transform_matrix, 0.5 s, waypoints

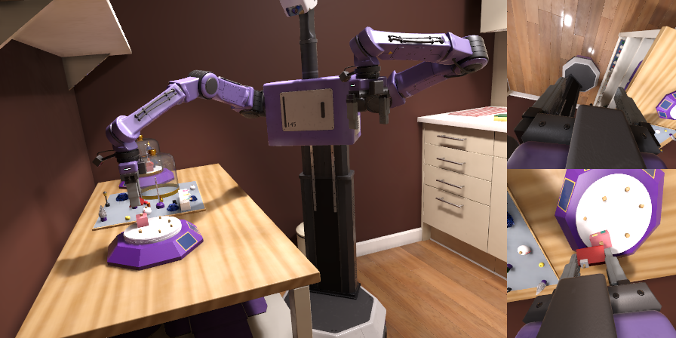R 640 -399 137, 0 0 -100, 80 61 0, 47. L 361 250 303, 0 0 -100, 71 -71 0, 94. Base. Camera 1424 390 459, -87 -42 -24, -41 91 -10
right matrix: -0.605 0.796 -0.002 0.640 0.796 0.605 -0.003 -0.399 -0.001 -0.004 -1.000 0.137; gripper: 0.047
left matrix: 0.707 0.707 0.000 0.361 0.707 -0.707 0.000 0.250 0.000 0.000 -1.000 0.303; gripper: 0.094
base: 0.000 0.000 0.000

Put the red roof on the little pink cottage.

right matrix: -0.707 0.707 0.004 0.652 0.707 0.707 0.001 -0.378 -0.002 0.003 -1.000 0.118; gripper: 0.037
left matrix: 0.714 0.700 0.002 0.361 0.700 -0.714 0.001 0.250 0.002 0.001 -1.000 0.303
base: 0.000 0.000 -0.001
